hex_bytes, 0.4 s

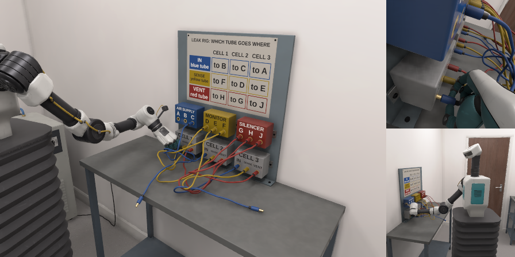R -82 595 1270, 25 93 28, 73 1 -68, 2, tips 17 33 106, 20 56 109, 6 45 63, -10 43 56, -22 42 51. Base. Camera 636, 0 36 93, 100 -1 0

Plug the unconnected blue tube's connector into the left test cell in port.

8757DD7FF8038007F3FFF800800800800800800800800800800800800800800800800800800
